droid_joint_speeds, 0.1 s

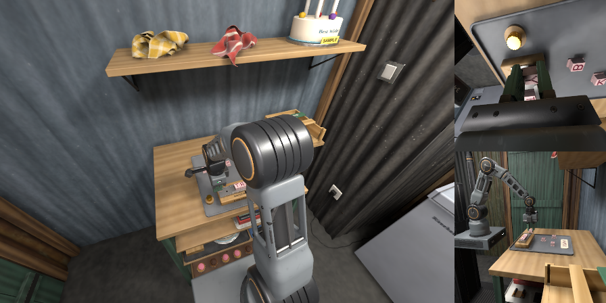R joints -4 17 120 0 43 -84, 445 29 934, 1 0 -100, 100 -3 1, 23. Torso joints 489. Base. Camera 18 138 1523, 69 -25 -67, -34 -94 0

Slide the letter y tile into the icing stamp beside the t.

[0.06, -0.03, 0.22, 0.00, -0.20, -0.06, 0.88, 0.000, 0.000, 0.000, 0.00]
